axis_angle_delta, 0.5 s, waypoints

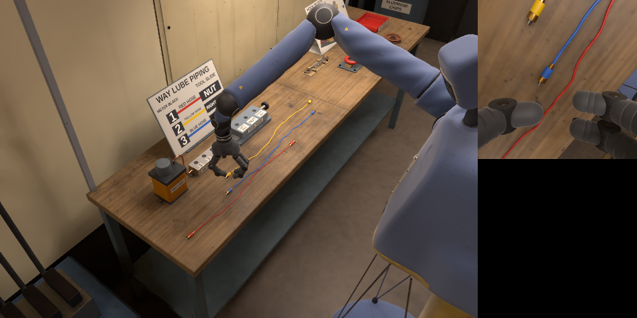R 772 128 109, -15 4 -99, -85 -51 11, 26, tips 0 -25 158, 15 23 160, -15 23 160. Base. Camera 3 1018 1294, 46 -57 -68, -79 -61 -2

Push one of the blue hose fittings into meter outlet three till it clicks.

position: 1.8 -0.9 -4.7; rotation: -0.13 -0.22 -0.97 34.0; thumb: 0.0 0.0 0.0; index: 0.0 0.0 0.0; middle: 0.0 0.0 0.0
base: 0.0 0.0 0.0
